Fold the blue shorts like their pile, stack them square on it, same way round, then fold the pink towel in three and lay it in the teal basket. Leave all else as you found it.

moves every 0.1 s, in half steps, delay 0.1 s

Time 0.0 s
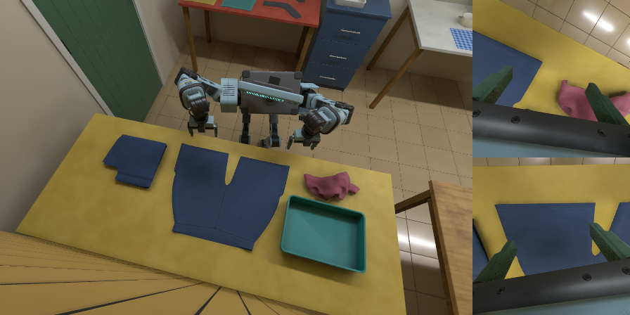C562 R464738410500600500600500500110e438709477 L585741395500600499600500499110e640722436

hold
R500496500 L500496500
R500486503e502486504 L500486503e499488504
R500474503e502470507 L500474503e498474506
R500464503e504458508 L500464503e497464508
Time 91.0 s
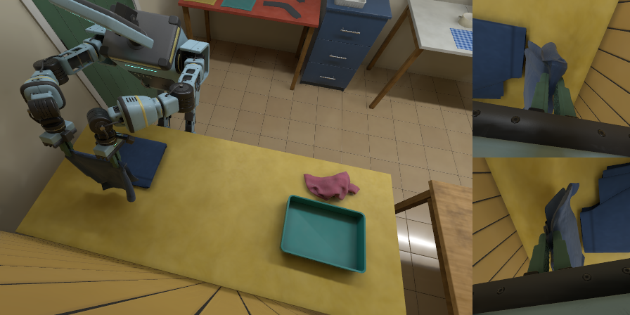C562 R332707362493595469522532592008e303675446 L382706351493595469478468408009e447672411

R497500483496500502500 L497502483494500501500
R497500488 L498500489
R498500493497500500500 L500500493
R500502500
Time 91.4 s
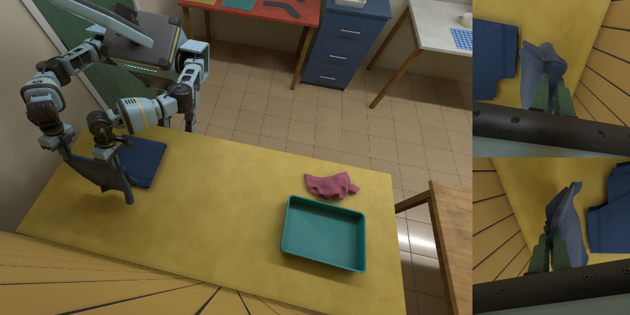C562 R331707359492594467522534592008e305675445 L381707347492594467478466409009e446673411

R500504503497500500500 L500504503
R501506506e485498507 L501508508497500500500
R502510511497500500500e480496507 L503512512
R504516515496500502500 L504514515496500502500
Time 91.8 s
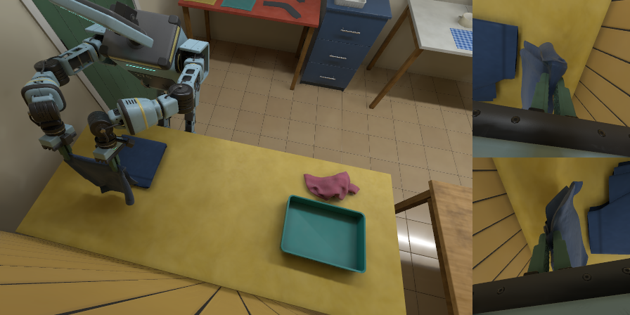C562 R332708360492593465522536591008e302674446 L381708349492594466478465409009e448673411

R503524520496500502500 L506522519494500501500
R505518524494500501500 L505518524494500501500
R507530528494500501500 L507530528494500501500e533504499
R507532528494500501500 L507532528494500501500
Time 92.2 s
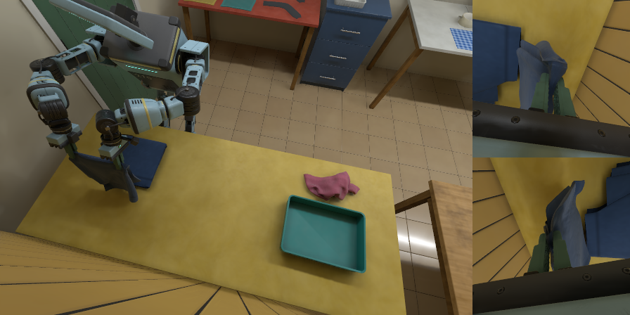C562 R333714365491592462521539590008e295677449 L383714354491592462478461411009e455675410

R506530529493500502500 L506530529494500501500
R506532529493500502500 L506532529494500501500
R504528528493500500500 L506530529493500502500
R507528528493500500500 L506530529493500502500
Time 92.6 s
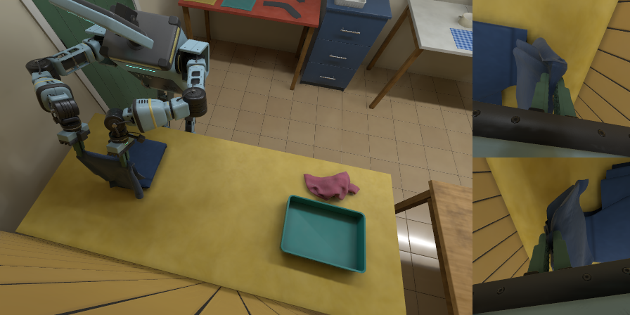C562 R334721372490590457521544587008e288680452 L384721360490590457479456413009e462678410

R509530529493500502500 L509530529494500501500
R506532529495500504500 L509530529494500501500
R506530529494500501500 L506530529494500501500
R506530529493500500500 L506530529493500502500
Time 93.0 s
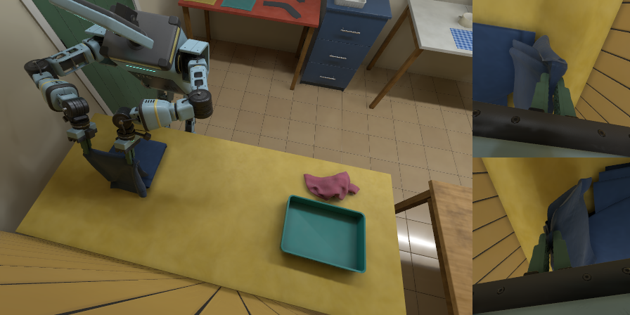C562 R336728378489588453520548585008e283683454 L385728367489588453480452415009e467681410

R506530529493500502500 L507530530493500502500e518504503
R507528530493500502500 L507530530492500501500e513506502
R507528530492500501500 L506528529492500501500e512510501
R506530529492500501500 L506530529493500502500
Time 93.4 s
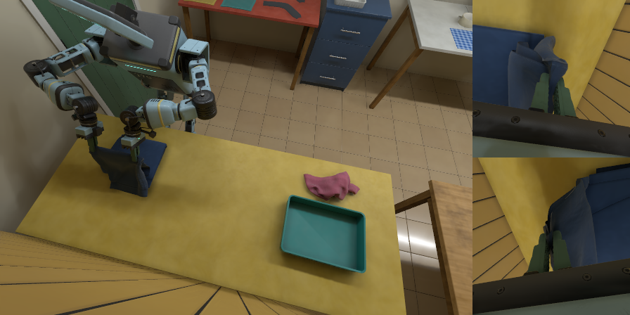C562 R337735385488584448520554582008e279686456 L387735373487584448481446418009e470683411

R506530529493500502500 L506528529492500501500
R506530529493500502500 L507530530492500501500
R506528529490500503500 L507528530492500501500
R507528530490500503500 L507530530492500501500
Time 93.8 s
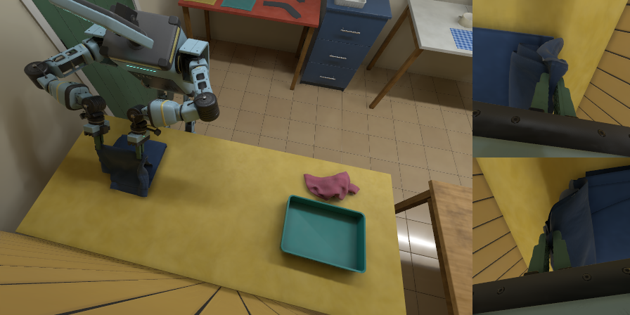C562 R338741391486581443519559579008e277690457 L388741380486581442481441422009e472686411

R507528530492500501500 L506528532492500501500
R506528529492500501500e495510504 L505528531493500502500
R505530531493500502500 L507528530493500502500
R507528530493500502500 L507528530492500501500
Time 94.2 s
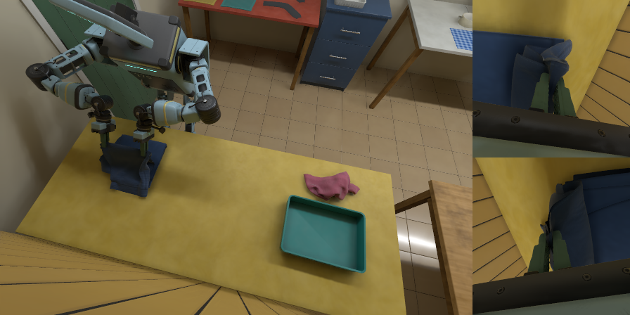C562 R340748398485577438518564575008e276693458 L390747387485577438482436425009e473690411

R507528530490500503500 L506528532492500501500
R507526530490500503500 L507526530492500501500
R506526532492502501500 L506528532492500501500
R508526533492502501500 L506526532492500501500e490518497
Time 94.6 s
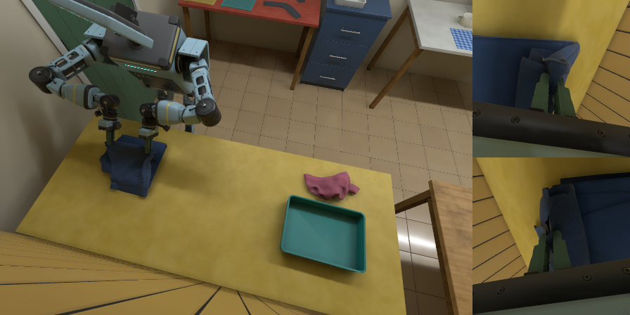C562 R341754405484572433517569570008e276698458 L391754394484572433483431430009e472695410

R508526533490500503500 L508526533490500503500e490518497
R509526532490500503500 L509526532489500502500
R509526532490500503500 L509526532490500500500
R507524530490500503500 L506522532492500501500
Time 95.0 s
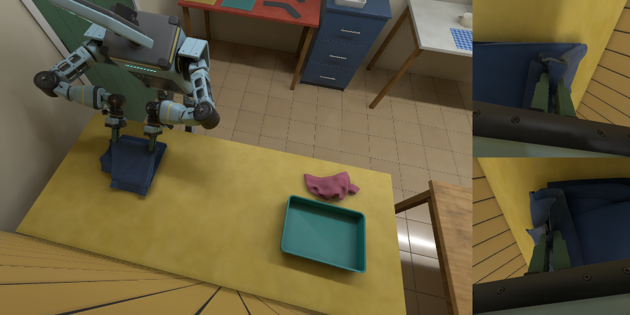C562 R343759412483567428516574565008e278704457 L393759401483567428484426435009e469700410

R507522530490500503500 L506522532490500503500
R506522529492500501500e511520496 L509522529492500501500
R505520526493500502500 L507520528493500502500
R506516522493500502500 L505516524494500501500
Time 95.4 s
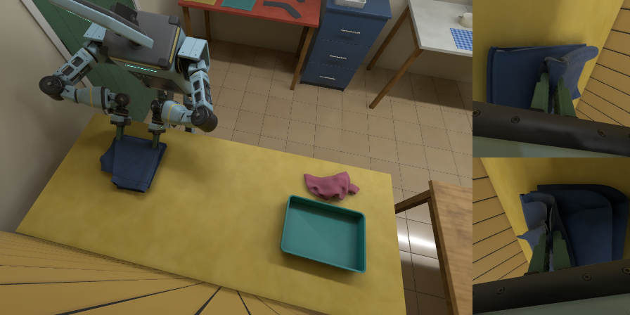C562 R344764419482562424514579560008e281709456 L394764407481562424486421440009e466707410

R506514519494500501500 L506514519494500501500
R504512518494500501500 L504512518494500501500
R505510516 L504510518
R503508512497500500500 L503506512497500500500
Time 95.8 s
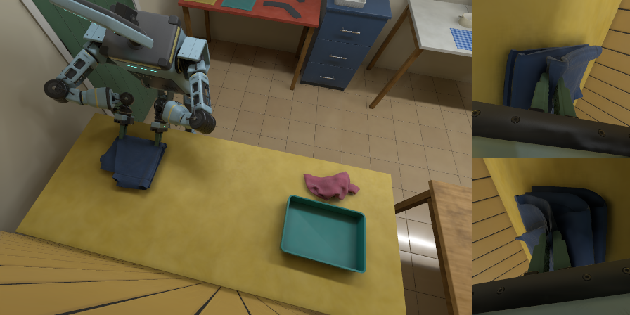C562 R346767423481559421514581557008e283713455 L395767411481559421486419443009e464711410

R503506510497500500500 L503506510
R502504507 L502506507497500500500
R501502506499500502500 L501504506
hold
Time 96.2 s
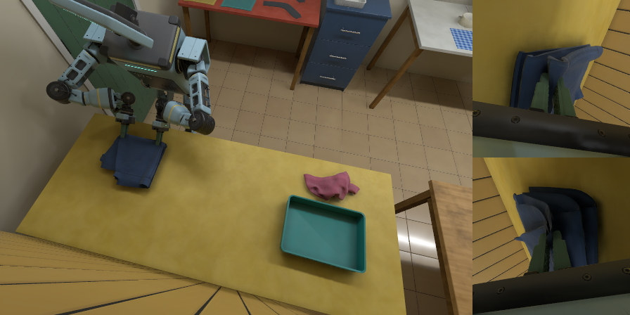C562 R346768424481557420513582556008e284715455 L396768413481557420487418444009e463713410

hold
R500500500
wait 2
R501498506501500498500 L502496507503500500500
R502496511504500498523 L504494511503500500521
hold
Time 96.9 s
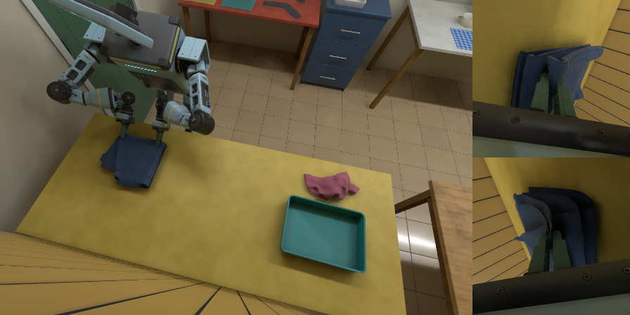C562 R346768425481558421514581557008e283715455 L396768414481558421487419443009e463713410

L500500503
hold
L500504503
R502500501 L500504503503500500500
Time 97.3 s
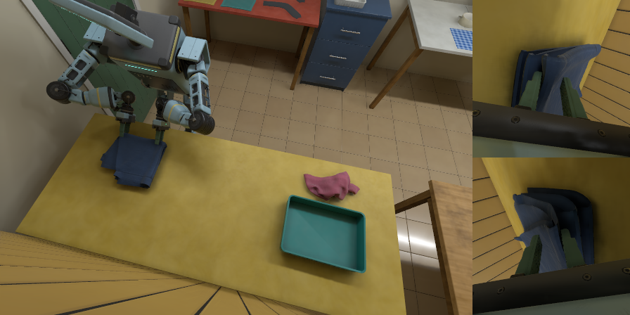C562 R346767426481559421514581557031e283715455 L396767414481558421487418444030e463713410

R502500504503500500500 L501504506506500499500
R502500507507500498500 L502504511510502497500e501492498
R503502510510500497500 L502504514512502497500
R502502514512500497500 L504504515515500496500
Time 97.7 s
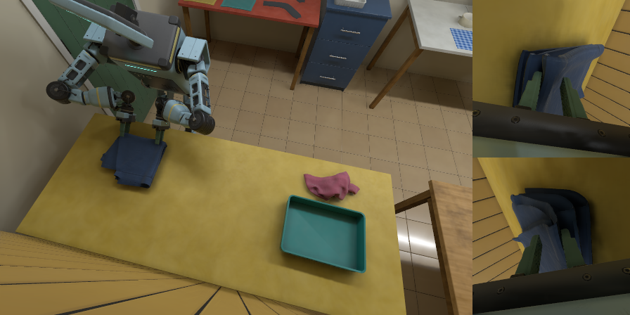C562 R347768427482563424515578561031e283715455 L396767415481562424486422439029e464712410

R503502517515500496500e494490501 L506504519518500496500
R504500518518500496500 L506504519519500494500
R504500518520500497500 L504500518521500495500
R504500518520500497500 L503500517521500495500
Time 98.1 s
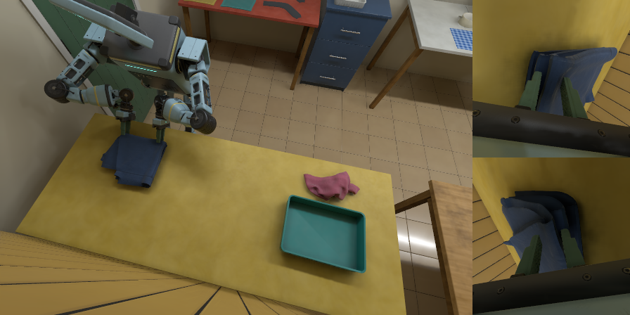C562 R348768431484574434517567572031e282713456 L398768420484574435483433428030e466711410

R505498516519500494500 L504498515521500495500
R504498515519500494500 L504498515521500495500
R504498515519500494500 L504498515521500495500
R502496514521500495500 L503496512519500494500e508482499
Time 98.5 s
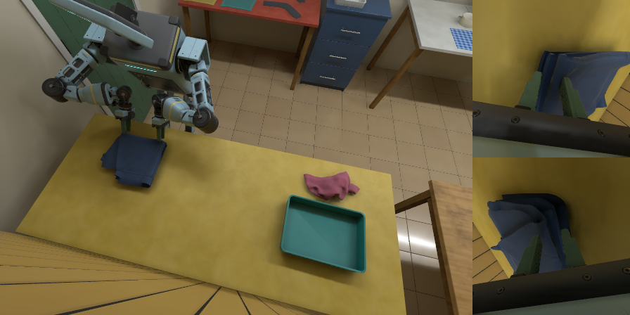C562 R348767435487582444520557580031e280712457 L398767423487583446481444419030e469709410

R503494512521500495500 L503494512521500495500
R503490512521500495500 L502488514521500495500
R503486512522500494500 L502484514524500495500
R502478511522500494500 L502478511524500495500
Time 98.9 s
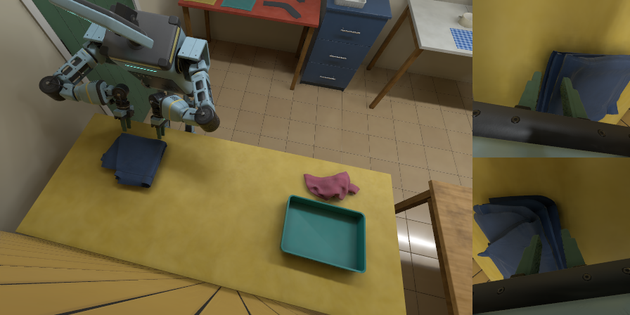C562 R349765438491591459521542588031e278709458 L399765426490591461479459411030e471704410

R502472511524500495500 L503472510522498494500
R503468510521502495500 L503468510521498495500
R501468506516504495500e497472500 L502466507518496496500
R499466502514508495500 L503466500514492498500
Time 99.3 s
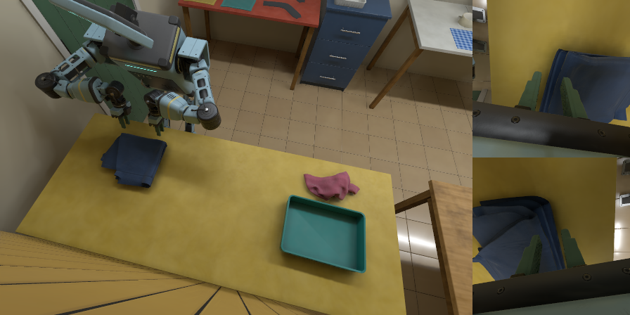C562 R350758440494596473524527593031e276704458 L400758428494597475479474406030e473699410

R496464499511512496529 L504464495510488500530
R492462497510512497500 L505462494510488500500
R492460494510512497500 L503460492508488499500
R489456492508512496500 L504458488508488499500e508470503
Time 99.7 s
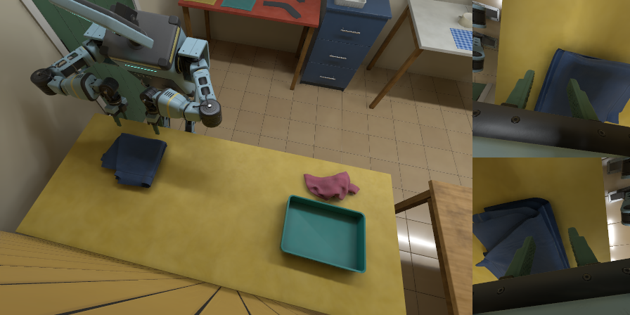C562 R348750439495598481533519592060e275699459 L401750427496598482487482403060e475695411

R487456491508512496500 L503456485510488500500
R484454488508512496500 L503452482510488500500
R483450485510512497500 L504450481508488499500
R482448484510512497500 L505450476508488499500
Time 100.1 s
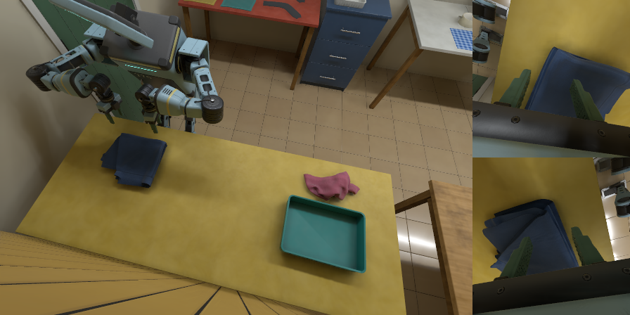C562 R345739436496599488542512590060e273694461 L401739423498599489497489401060e478689412

R480448483508512496500 L505448474508488499500
R478448479508512496500 L505446474508488499500
R478448479510510497500e494470508 L505448474507490500500
R480452480507508498500e494458511 L506452475507490500500
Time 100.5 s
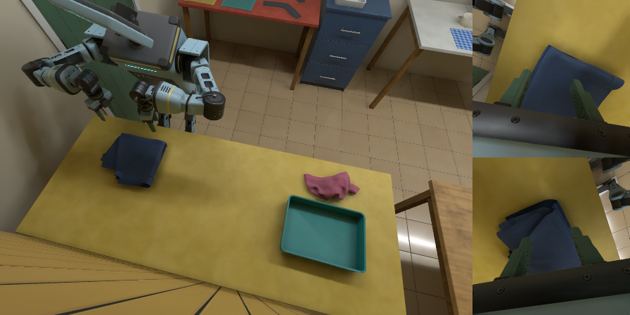C562 R340727432498600496550505586060e271689462 L402727417499600495505495400060e479684413

R483458483505508496500e496456512 L505458476506492499500
R486466485506508499500e497470508 L503466480506494499500
R487474488503506500500 L502474484503496500500
R492484491503502500500 L503484490503496500500
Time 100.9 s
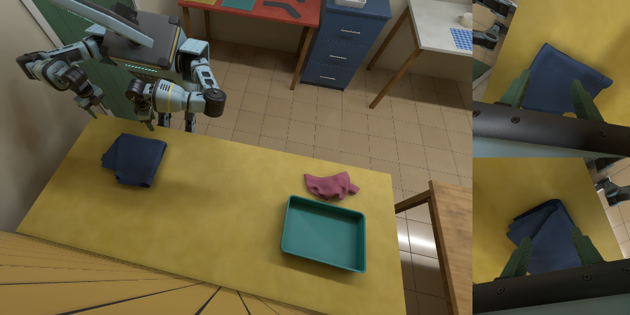C562 R337720429500600499555501584060e271682464 L403719413500600499510499401060e479681414

R496490495 L500490493
R500494497500502500500
hold
L500500500
